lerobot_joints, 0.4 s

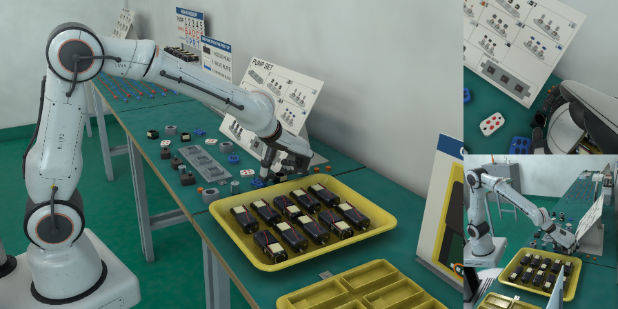R joints 20 10 110 23 33 -40, 650 -120 17, 3 17 -99, 99 -15 0, 25, tips 24 34 155, 24 99 157, 9 62 105, -14 57 94, -30 55 85. Torso joints 308. Base. Camera -145 -846 585, 59 69 -42, 76 -65 -2
{"j1.pos": 20.0, "j2.pos": 10.0, "j3.pos": 109.7, "j4.pos": 23.4, "j5.pos": 32.7, "j6.pos": -40.1, "grip.pos": 19, "thumb_x.pos": 23.8, "thumb_y.pos": 33.7, "thumb_z.pos": 155.0, "index_x.pos": 24.0, "index_y.pos": 99.1, "index_z.pos": 156.6, "middle_x.pos": 8.7, "middle_y.pos": 61.8, "middle_z.pos": 105.3, "ring_x.pos": -14.0, "ring_y.pos": 56.9, "ring_z.pos": 93.8, "little_x.pos": -30.0, "little_y.pos": 55.2, "little_z.pos": 84.8, "t1.pos": 308.3, "forward.pos": 0.0, "left.pos": 0.0, "turn_left.pos": 0.0}

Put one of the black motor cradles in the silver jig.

{"j1.pos": 20.1, "j2.pos": 10.5, "j3.pos": 109.9, "j4.pos": 24.0, "j5.pos": 32.4, "j6.pos": -40.7, "grip.pos": 15, "thumb_x.pos": 23.8, "thumb_y.pos": 39.7, "thumb_z.pos": 155.0, "index_x.pos": 24.0, "index_y.pos": 96.1, "index_z.pos": 156.6, "middle_x.pos": 8.7, "middle_y.pos": 61.8, "middle_z.pos": 105.4, "ring_x.pos": -14.6, "ring_y.pos": 56.7, "ring_z.pos": 94.1, "little_x.pos": -30.3, "little_y.pos": 55.2, "little_z.pos": 85.2, "t1.pos": 308.3, "forward.pos": 0.0, "left.pos": -0.2, "turn_left.pos": 0.0}
